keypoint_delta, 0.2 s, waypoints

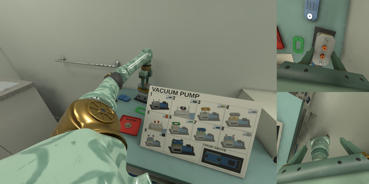R 399 332 -91, 0 100 0, 39 0 -92, 110. L 49 373 667, 0 100 1, 50 -1 87, 56. Base. Head 67 33. Camera 1354, 0 55 84, 100 0 0

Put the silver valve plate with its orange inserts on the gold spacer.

R500500500 L500506500495500493504499508 B500500500
